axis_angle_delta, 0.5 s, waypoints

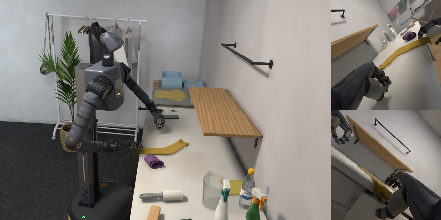R 268 -67 101, 80 14 -58, 57 10 81, 76, tips 15 2 124, 21 93 125, 4 92 125, -13 93 122, -28 94 107. L 350 239 156, 26 -29 -92, -63 68 -39, 0, tips 11 -44 119, 23 -49 125, 3 -51 126, -13 -51 122, -27 -53 109. Base. Camera 683 -1699 1042, -14 93 -35, 98 17 6

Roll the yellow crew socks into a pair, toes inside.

right position: 2.7 0.5 0.0; rotation: -0.15 0.99 0.03 0.1; gripper: 7.7; thumb: 0.0 -0.1 0.0; index: 0.0 0.0 0.0; middle: 0.0 0.0 0.0; ring: 0.0 0.0 0.0; little: 0.0 0.0 0.0
left position: 0.0 -0.1 0.0; rotation: -0.80 -0.11 -0.59 0.2; thumb: -0.2 0.1 0.1; index: -0.1 0.1 0.0; middle: 0.1 0.1 -0.1; ring: 0.0 0.0 0.0
base: 0.0 0.0 0.0
